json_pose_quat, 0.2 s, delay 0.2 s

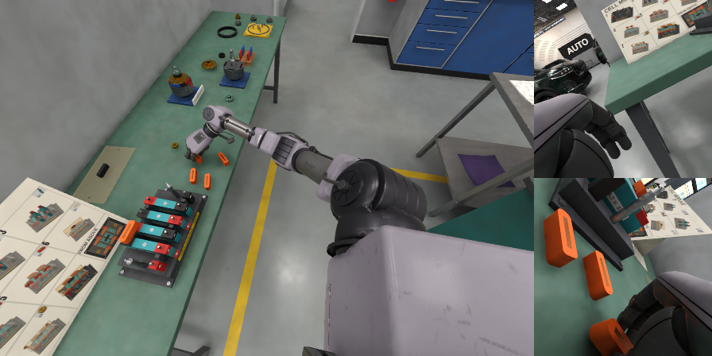R 576 -530 828, 43 -5 -90, 48 86 18, 14, tips 14 32 124, 22 62 125, 5 62 125, -11 40 60, -27 38 54. L 229 276 798, 30 -14 -94, -95 -10 -29, 42, tips 15 -18 124, 23 -75 125, 5 -75 125, -13 -76 122, -34 -76 109. Base. Camera 173 -66 1527, 10 -51 -86, -98 -19 0
{"right": {"position": [0.576, -0.530, 0.828], "rotation": [0.219, 0.266, 0.938, 0.036], "gripper": 0.014, "thumb": [0.014, 0.032, 0.124], "index": [0.022, 0.062, 0.125], "middle": [0.005, 0.062, 0.125], "ring": [-0.011, 0.040, 0.060], "little": [-0.027, 0.038, 0.054]}, "left": {"position": [0.229, 0.276, 0.798], "rotation": [0.052, -0.724, 0.669, -0.158], "gripper": 0.042, "thumb": [0.015, -0.018, 0.124], "index": [0.023, -0.075, 0.125], "middle": [0.005, -0.075, 0.125], "ring": [-0.013, -0.076, 0.122], "little": [-0.034, -0.076, 0.109]}, "base": [0.000, 0.000, 0.000]}

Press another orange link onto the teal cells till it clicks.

{"right": {"position": [0.576, -0.531, 0.903], "gripper": 0.000, "thumb": [0.018, 0.057, 0.114], "index": [0.021, 0.048, 0.120], "middle": [0.005, 0.049, 0.119], "ring": [-0.011, 0.041, 0.057], "little": [-0.027, 0.040, 0.051]}, "left": {"middle": [0.005, -0.074, 0.125]}}
